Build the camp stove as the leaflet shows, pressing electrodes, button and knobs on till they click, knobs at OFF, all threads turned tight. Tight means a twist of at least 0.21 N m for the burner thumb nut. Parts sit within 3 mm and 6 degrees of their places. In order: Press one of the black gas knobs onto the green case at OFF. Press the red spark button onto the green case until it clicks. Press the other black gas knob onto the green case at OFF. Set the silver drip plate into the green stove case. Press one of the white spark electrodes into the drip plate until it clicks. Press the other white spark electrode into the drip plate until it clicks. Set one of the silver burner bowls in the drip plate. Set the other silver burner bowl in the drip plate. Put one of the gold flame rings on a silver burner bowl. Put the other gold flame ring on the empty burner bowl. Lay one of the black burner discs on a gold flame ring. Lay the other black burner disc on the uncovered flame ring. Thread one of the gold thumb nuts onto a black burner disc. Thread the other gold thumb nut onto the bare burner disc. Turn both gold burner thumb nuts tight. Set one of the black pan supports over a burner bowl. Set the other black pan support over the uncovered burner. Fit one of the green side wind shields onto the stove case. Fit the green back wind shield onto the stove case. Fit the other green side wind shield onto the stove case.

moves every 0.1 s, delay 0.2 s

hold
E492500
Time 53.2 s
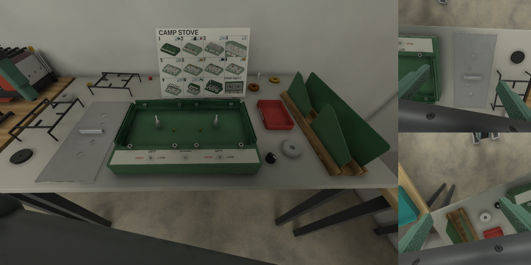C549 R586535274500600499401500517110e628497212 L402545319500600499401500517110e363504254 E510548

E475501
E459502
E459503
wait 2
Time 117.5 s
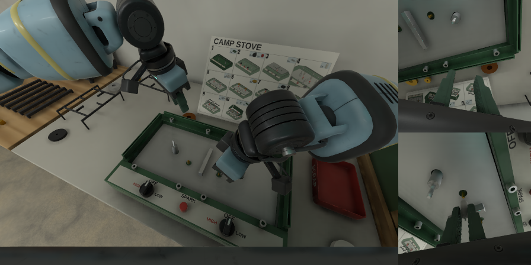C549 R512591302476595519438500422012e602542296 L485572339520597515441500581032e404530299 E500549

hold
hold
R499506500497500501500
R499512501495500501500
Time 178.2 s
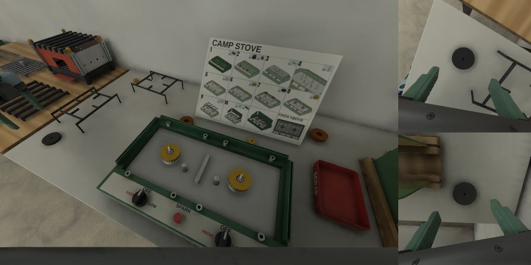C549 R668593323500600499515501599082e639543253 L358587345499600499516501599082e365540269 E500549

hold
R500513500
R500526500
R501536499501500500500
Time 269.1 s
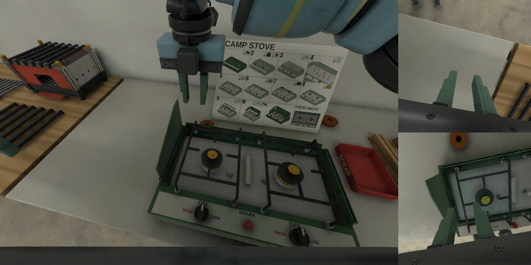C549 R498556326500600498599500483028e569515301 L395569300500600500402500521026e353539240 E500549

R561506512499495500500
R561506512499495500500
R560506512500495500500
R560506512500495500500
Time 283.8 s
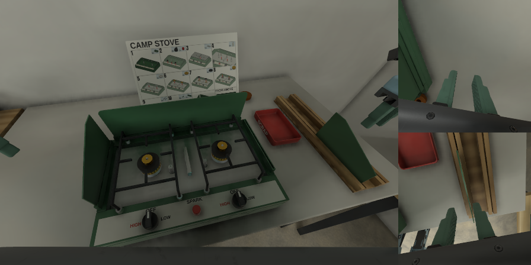C549 R609572323499600500598501521028e638532253 L395569300500600500402500521026e354539240 E500549

R502531503
R501537502
R500537500
R500533500
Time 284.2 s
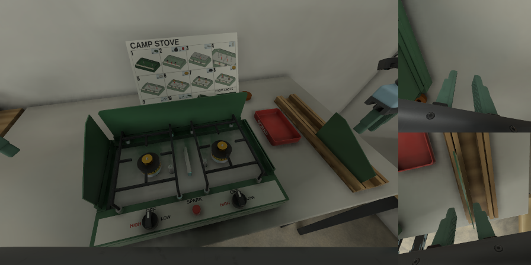C549 R610581324500600499598500520028e639534253 L395569300500600500402500521026e353539240 E500549

R500525500
R500517500
R500508500
hold
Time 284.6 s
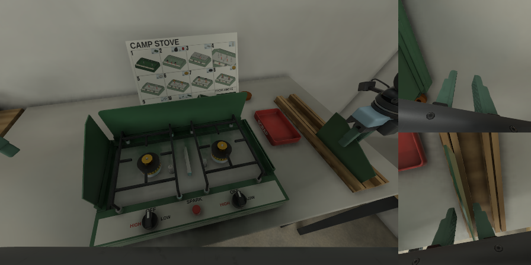C549 R610595324500600499598500520028e639538253 L395569300500600500402500521026e353539240 E500549

hold
R500500500500500500472
hold
hold
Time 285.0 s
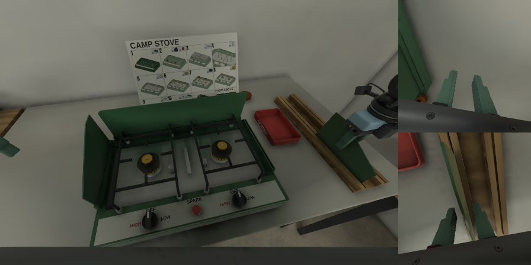C549 R610597324500600500598500520028e639538253 L395569300500600500402500521026e353539240 E500549

hold
R500498500
R500488500
R499475500
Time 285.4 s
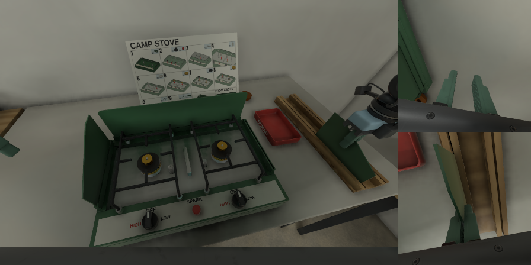C549 R610597324500600500598500520002e639538253 L395569300500600500402500521026e353539240 E500549

R493465500e499488503
R485460501e495485506
R473463502
R461470502500500499500
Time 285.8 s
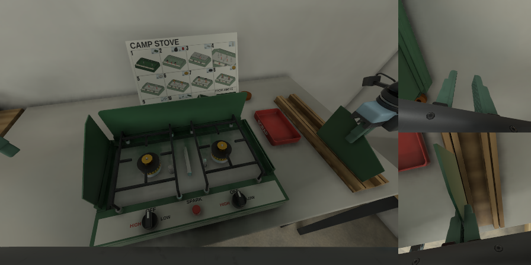C549 R609588324500600500598500520002e639536253 L395569300500600500402500521026e353539240 E500549

R450477503
R444483503
R442487503e479485530
R442488504e476483530
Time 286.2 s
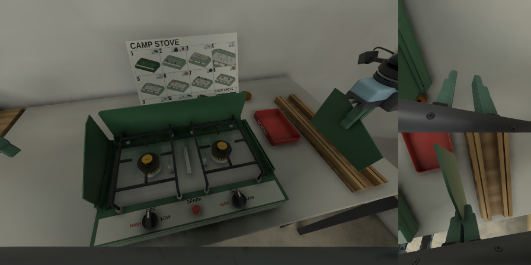C549 R593574325501600500598499520002e634530261 L395569300500600500402500521026e353539240 E500549

R442488504501500500500e473483530
R442489503e470485530
R442490503e466485530
R444493503e466487527
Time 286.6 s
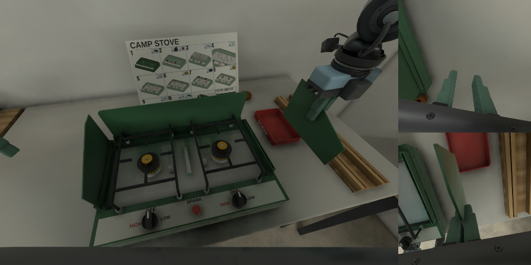C549 R568569326501600500598499520002e624523275 L395568300500600500402500521026e353539240 E500549

R456503503
R472514502
R487518501
R497515500
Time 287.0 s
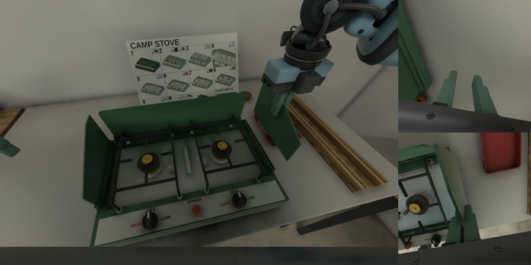C549 R545567327501600500598499520002e609518287 L396569300500600500402500521026e354539240 E500549

R501508500
R501503500
hold
R500500500
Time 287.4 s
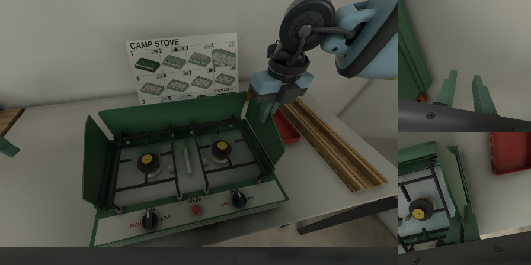C549 R541573327500600500598500520002e607521289 L395569300500600500402500521026e353539240 E500549

hold
R502502499497500501500
R504504499495499502500
R504505500496499501500
R501505501
